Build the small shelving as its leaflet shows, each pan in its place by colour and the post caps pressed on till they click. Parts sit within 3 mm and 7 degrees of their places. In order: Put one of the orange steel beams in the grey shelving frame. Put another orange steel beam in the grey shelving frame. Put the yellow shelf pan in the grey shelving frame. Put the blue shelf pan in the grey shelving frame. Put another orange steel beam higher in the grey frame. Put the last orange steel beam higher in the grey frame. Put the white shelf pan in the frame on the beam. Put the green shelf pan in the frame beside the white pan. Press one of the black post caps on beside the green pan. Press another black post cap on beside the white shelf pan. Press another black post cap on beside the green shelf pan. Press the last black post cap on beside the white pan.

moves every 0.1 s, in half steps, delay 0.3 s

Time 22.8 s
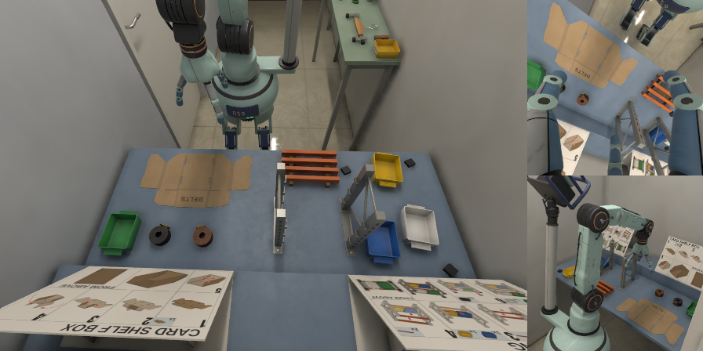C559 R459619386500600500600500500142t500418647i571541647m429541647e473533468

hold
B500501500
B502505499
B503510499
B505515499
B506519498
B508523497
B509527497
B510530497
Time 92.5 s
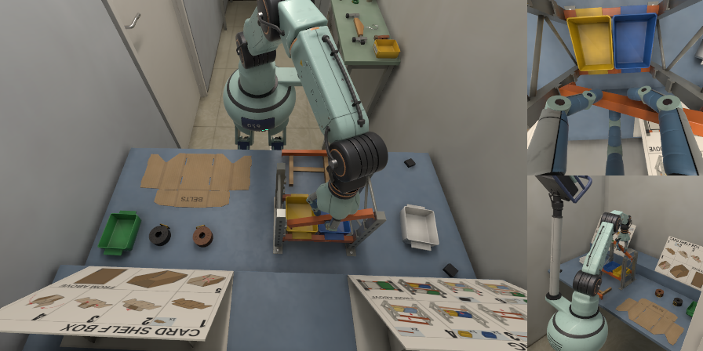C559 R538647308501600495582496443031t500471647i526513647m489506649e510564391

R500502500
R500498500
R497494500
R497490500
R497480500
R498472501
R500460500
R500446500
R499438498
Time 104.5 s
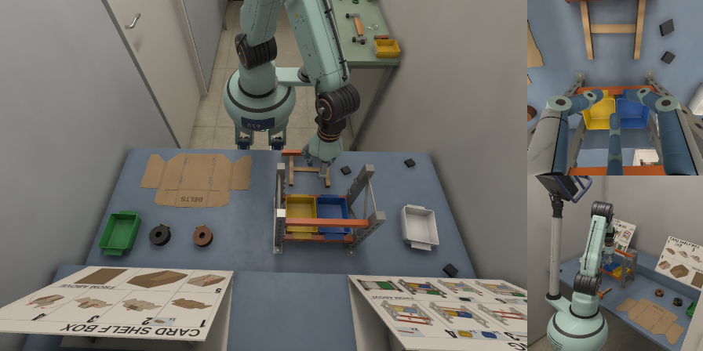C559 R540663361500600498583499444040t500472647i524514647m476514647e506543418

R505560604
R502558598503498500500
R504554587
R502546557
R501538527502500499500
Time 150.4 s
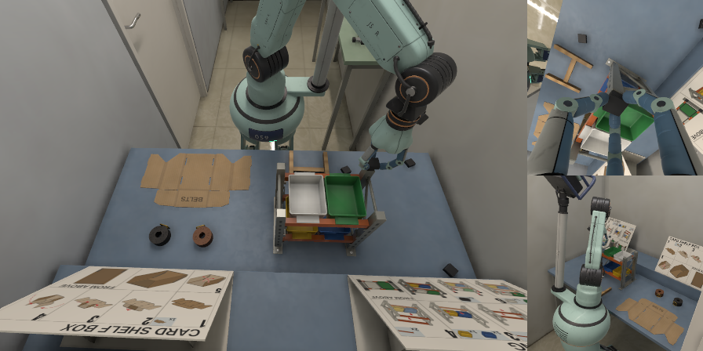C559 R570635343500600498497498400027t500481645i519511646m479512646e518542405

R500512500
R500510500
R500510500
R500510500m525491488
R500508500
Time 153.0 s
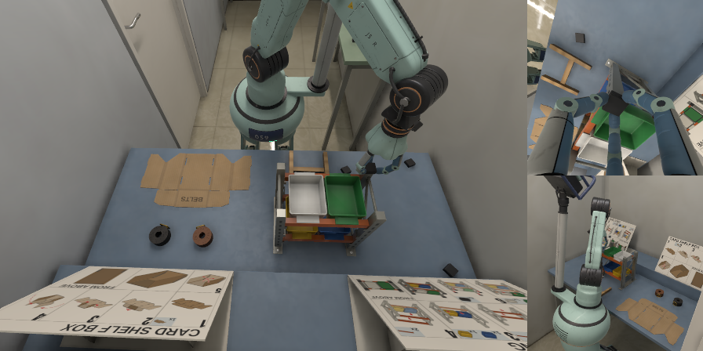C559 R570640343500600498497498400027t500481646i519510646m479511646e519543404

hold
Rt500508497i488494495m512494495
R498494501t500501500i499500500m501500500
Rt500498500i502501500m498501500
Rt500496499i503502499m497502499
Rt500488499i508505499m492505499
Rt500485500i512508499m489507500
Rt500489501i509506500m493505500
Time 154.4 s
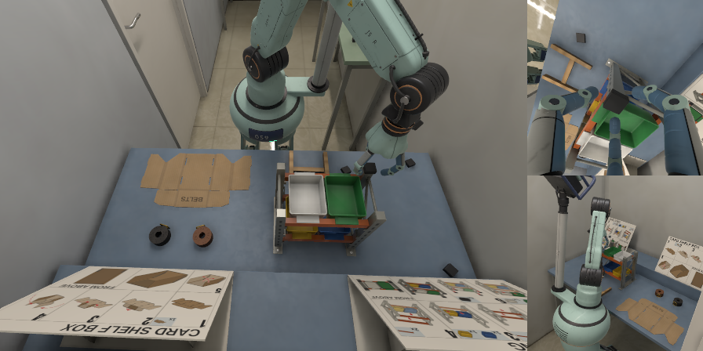C559 R570639343500600498497498400057t500464647i532518646m468518646e519543404

R501460504
R505466532500490500500
R512482562500480500500
R516518590502472499500
R518556599503470500500
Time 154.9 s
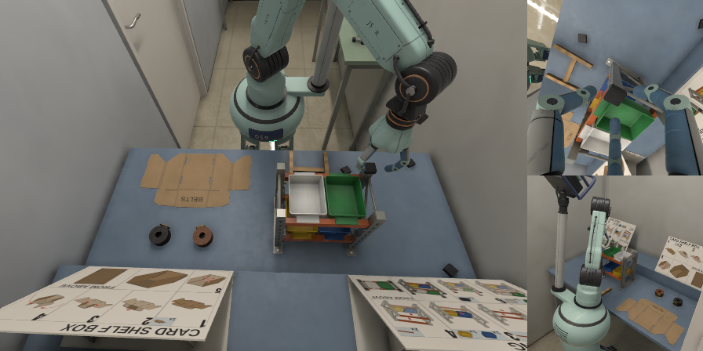C559 R570632344500600498498498400060t500462647i533519646m467519646e516541408

R515590586503474500500
R512612565503480500500
R509620549502484499500
R507624543502486499500
R504626540502488499500
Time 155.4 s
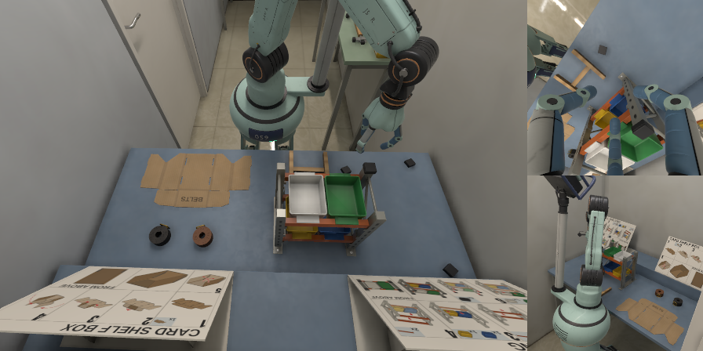C559 R574645367500600499522499403061t500462647i533519646m467519646e517539412

R506624539500490500500
R506620536500490500500
R505612535502490499500
R503584523500492497500
R502556512
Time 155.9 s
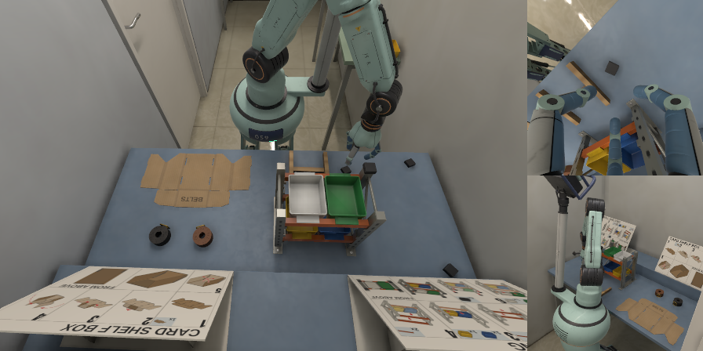C559 R576679378499600500534500406061t500462647i533519646m467519646e534549402

R501528504
R500510500500500500500
R500500500
hold
hold
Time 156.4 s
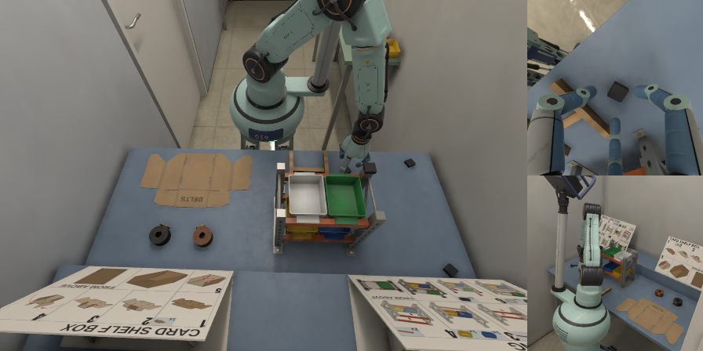C559 R577696382500600500538500408061t500462647i533519646m467519646e542556397

hold
R500512497t500505500i496498500m504498500
R502524496500498500500
R502530496t500505500i496498500
R502532499t500505500i496498500m504498500
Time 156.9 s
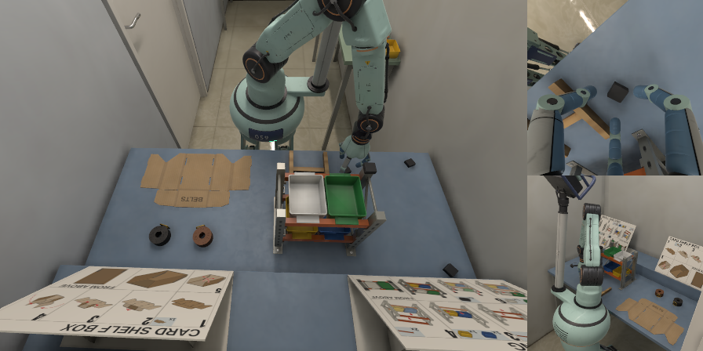C559 R577697382500600500538500408059t500463647i533519646m468519646e543557397

R500528500t500505500i496498500m503498500
R500520500t500505500i496498500m503498500
Rt500505500i496498500m503498500
Rt500505500i496498500m503498500
Rt500505500i496498500m503498500
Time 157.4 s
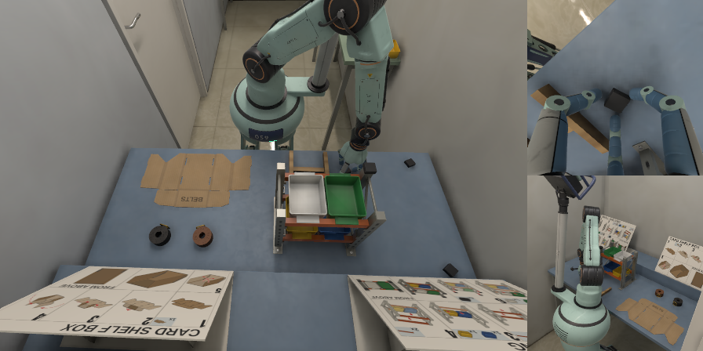C559 R578705381500600500539500408044t500471647i527515646m473516646e547562393

Rt500505500i496498500m503498500
Rt500505500i496498500m503498500
Rt500505500i496498500m503498500
Rt500501500i500499500m500501500
Rt500506497i492495496m508496497
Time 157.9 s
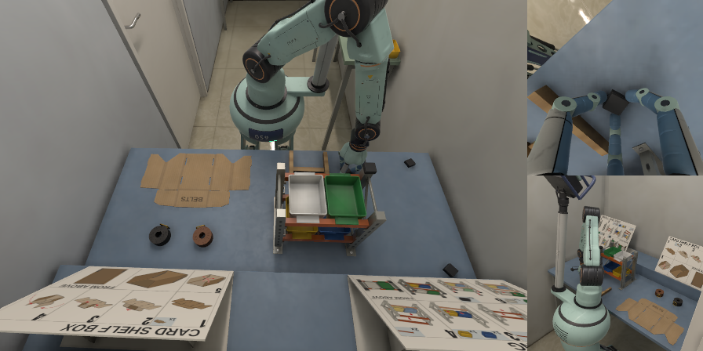C559 R578705381500600500539500408032t500479647i522513646m477513646e547562393

R500502500t500512494i484491492m516491492
Rt500516491i478488488m522487488
Rt500515492i479489489m521488489
Rt500514493m520489490
R500498500t500513494
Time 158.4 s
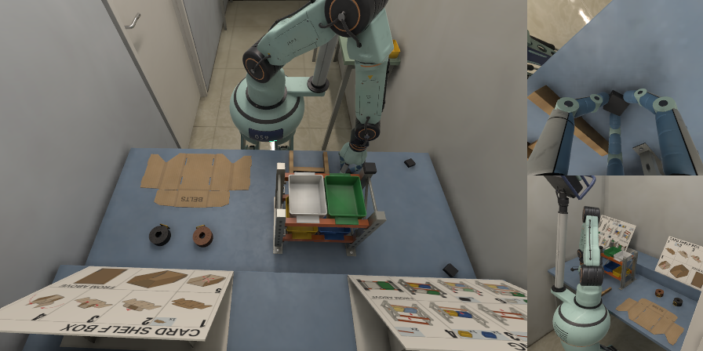C559 R577705381500600500539500408027t500482645i520511646m479512645e547562393

R500492500
R500484500
R500472500
R500460500
R500456500
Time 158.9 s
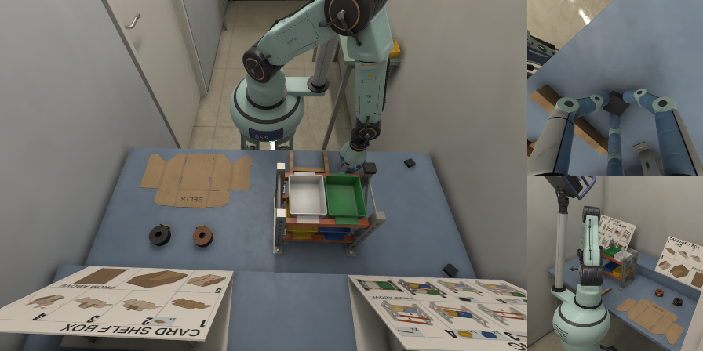C559 R577703381500600500539500408026t500483645i519511646m479511645e546561394

R502460499
R500474500i479490489m521490490
R500486500
R500492500
hold
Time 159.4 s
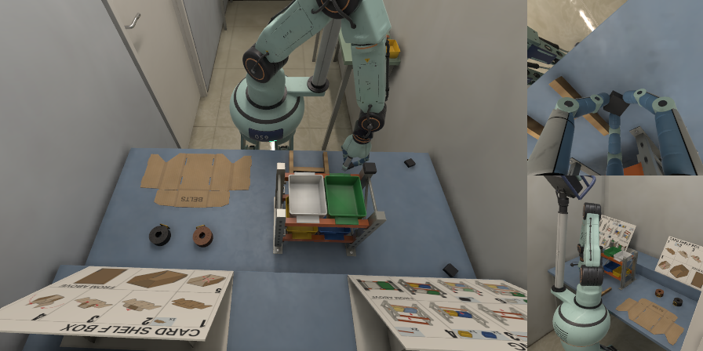C559 R577693381500600500539500408026t500483645i519511646m479511645e540554398

hold
hold
R489484493500494500500
R476464486500488500500
R458440477500480500500
R442420470500474500500i479491489m521491489
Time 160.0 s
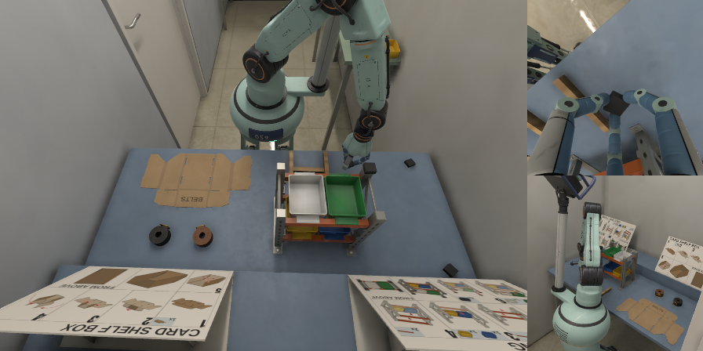C559 R577692381500600500539500408026t500483645i519511646m479511645e538553399

R435406465498470501500
R431402463498468501500
R427404461498466501500
R425404458498464501500
R421410456500462503500
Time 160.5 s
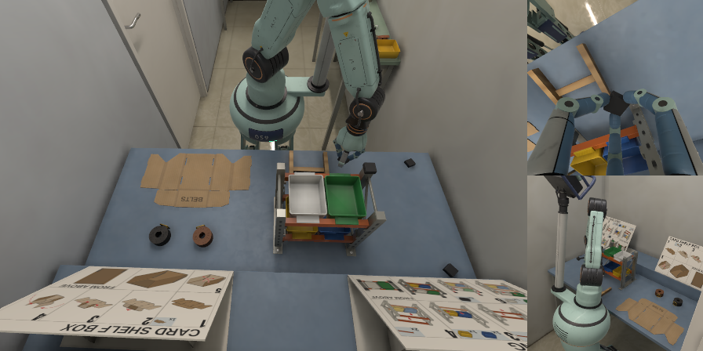C559 R563672374501600499559499419026t500483645i519511646m479512645e518541409

R417414454500460503500
R411420451498458501500
R406424450498456501500
R403428447500454503500t500512494i478491488m522491489
R402438445500454503500
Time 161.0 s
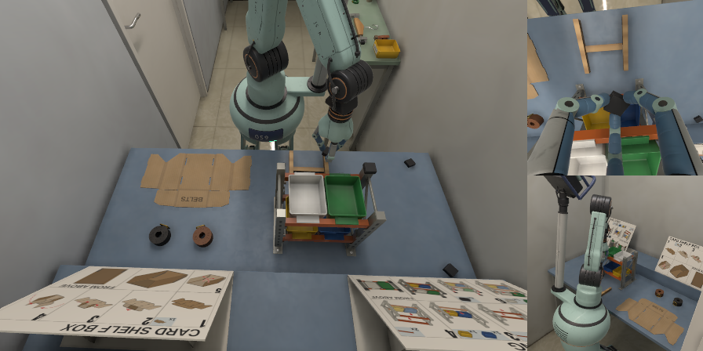C559 R542647362502600499584498445026t500483645i519511646m479512645e502534423

R403452447500454503500
R413470452498458501500
R437492466498470501500
R462510479500484503500
R481518489500492503500
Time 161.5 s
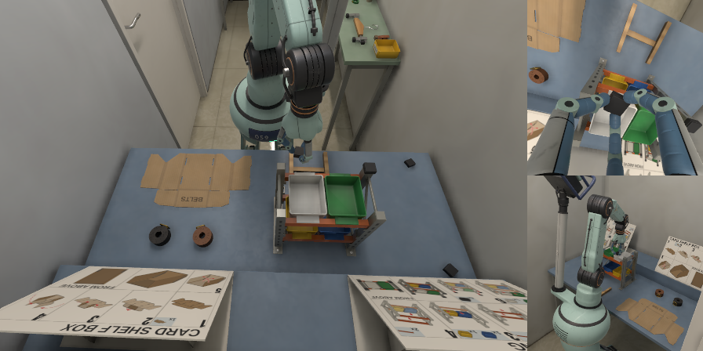C559 R517631349503600500599497485026t500483645i519511646m479512645e499534426

R489516496
R494510499
hold
Rt500512495i477492488
hold
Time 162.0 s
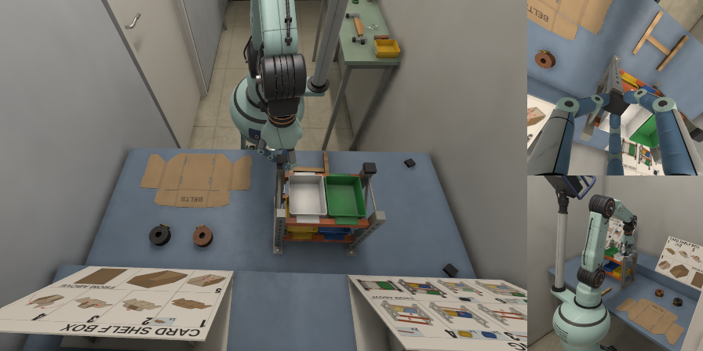C559 R509633345503600500600497497026t500483645i519511646m479512645e499534423

hold
R500508500
R500516500
R500518500499502498500m523492488
R500514500
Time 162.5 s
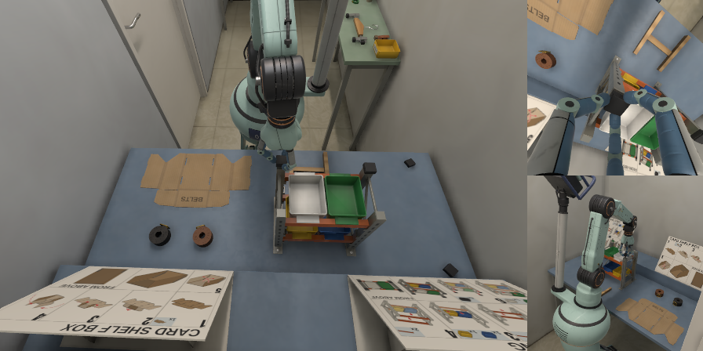C559 R509633345503600500600497497026t500483645i519512646m479512646e499534423

R500512500
R500512500
R499510498
R500510500
R500510500
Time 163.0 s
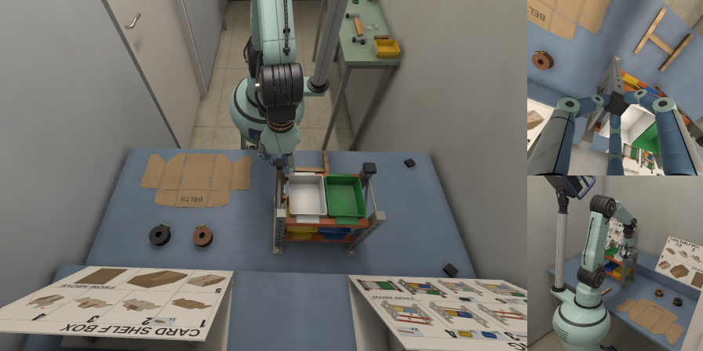C559 R509638345503600499600497496026t500483645i519512646m479512645e499535421

R500506500
hold
R500502500
hold
Rt500510495i477492488
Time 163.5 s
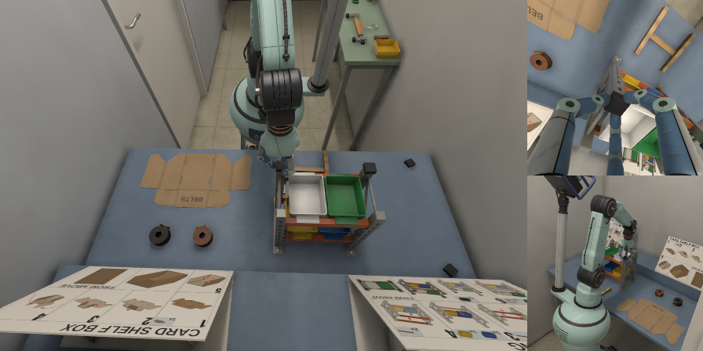C559 R508640345503600499600497496026t500484645i519512646m479513645e500535420

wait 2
R500506500
R500510500
R500512500
R500516500
R502516499
R502516499t500513494i481488490m519488491
hold
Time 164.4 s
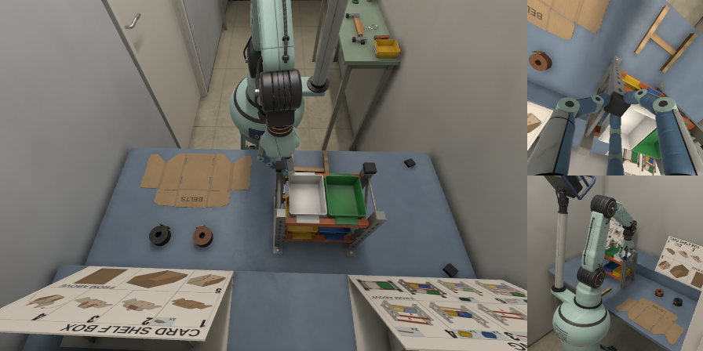C559 R508641345503600499600497496026t500484645i519512645m479513645e500535420

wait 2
R500508500
R500502500
R502498499
R500496500
hold
R499498498
hold
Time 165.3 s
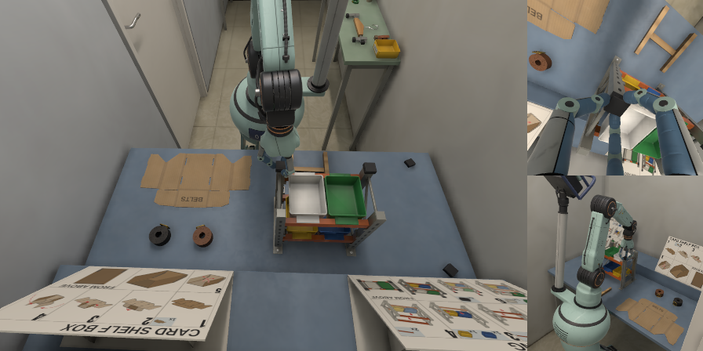C559 R509640345503600499600497496026t500483645i520510645m479511645e500535420

hold
R500496500t500510495i485492493m515492493
Rt500503498i495497498m505498498
R500496500t500499500i501500500m499501500
Rt500497500i502501500m497502500
Rt500496500i504502500m496503500
Rt500482500i512508500m488508500
Rt500484501m491506501
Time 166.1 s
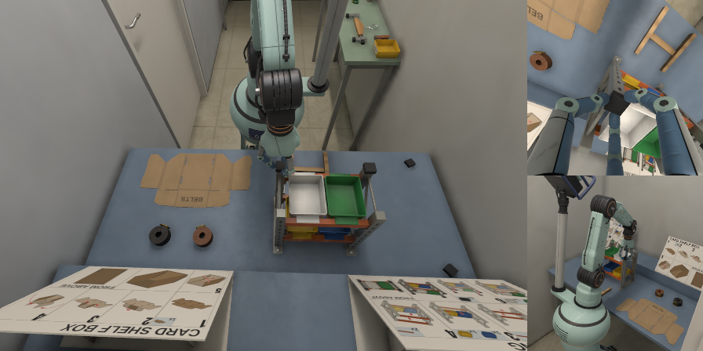C559 R508640345503600499600497496030t500481646i522512646m477512646e500535421

Ri506504501m495503501
hold
hold
R500492500t500497500i501501500m499501500
R500482500
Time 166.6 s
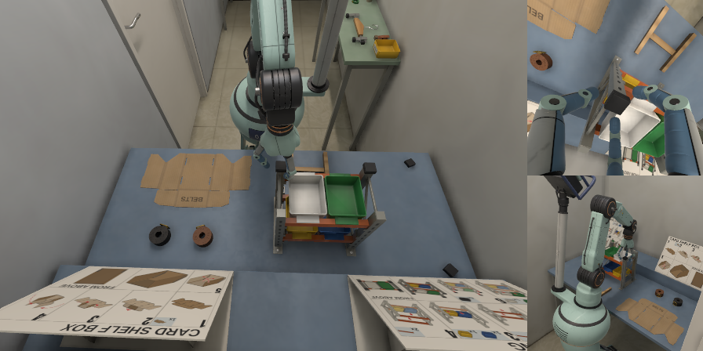C559 R508639345503600499600497496057t500464646i532518647m468518647e500535421

R500468500
R500458500
R500458500
R500466500
R499480498
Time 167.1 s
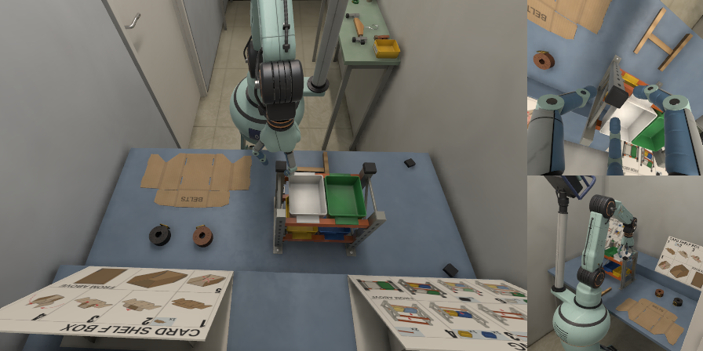C559 R508633345503600499600497496060t500462646i533519647m467519647e499534424

hold
R500500500
hold
hold
B500502500
B499506500
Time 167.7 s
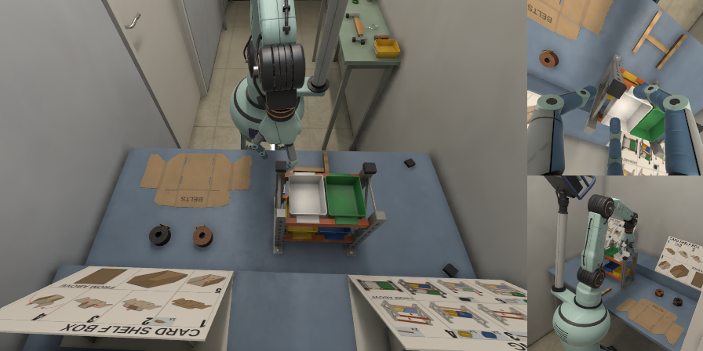C559 R508628345503600499600497496060t500462646i533519647m467519647e499534425

B499511500
B499516500
B498520500
B498524500
B498526500
B497529500
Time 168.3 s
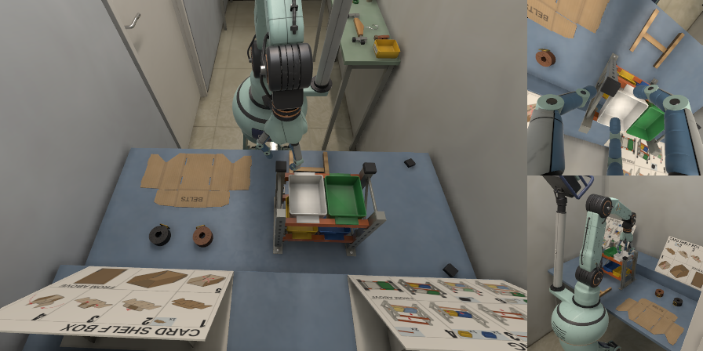C559 R514628345503600499600497496060t500462646i533519647m467519647e506534426

B497532500
B497535500
B497537500
B497537501
B497537501
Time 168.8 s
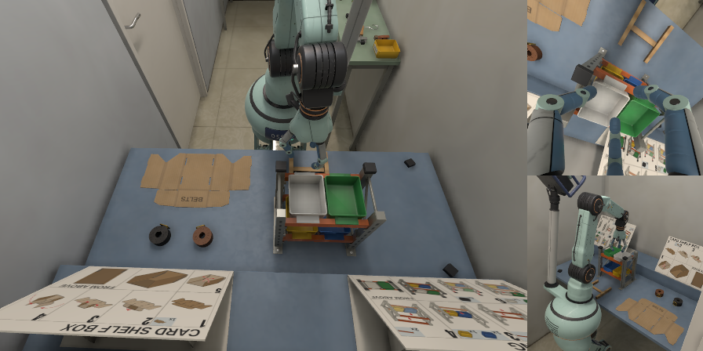C559 R529628346503600499600497496060t500462646i533519647m467519647e522534427

B497537500
B497537500
B497535500
B497534500
R500500500 B497531500
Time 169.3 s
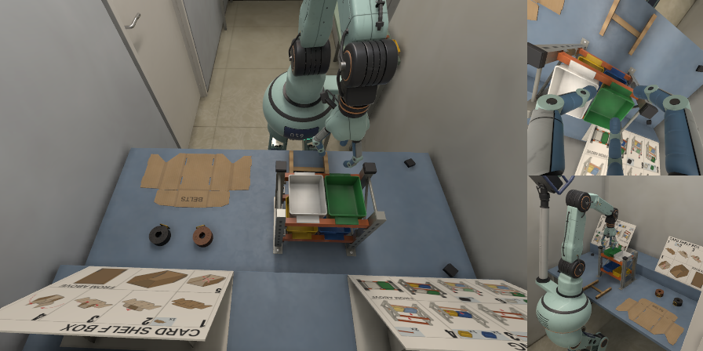C559 R550628347503600499600497496060t500462646i533519647m467519647e543534427

B497529500
B498525500
B498522500
B499518500
B499514500
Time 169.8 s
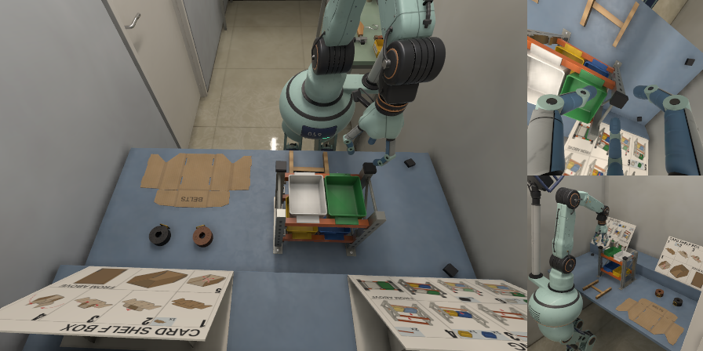C559 R568628348503600499600497496060t500462646i533519647m467519647e560534428

B499509500
B499505500
hold
hold
hold
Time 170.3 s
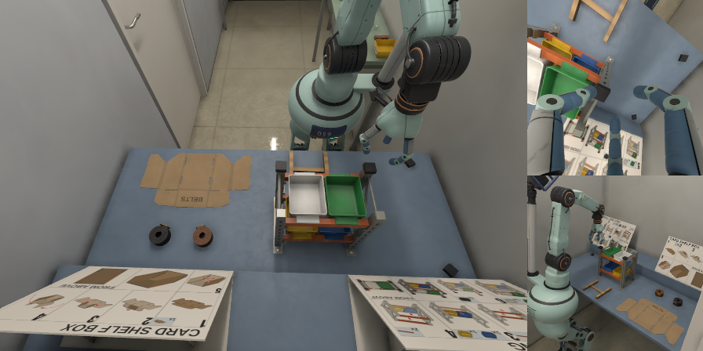C559 R576628348503600499600497496060t500462646i533519647m467519647e566534429

hold
hold
R519506511500496500500
R540514524500494500500
R561532538500490500500
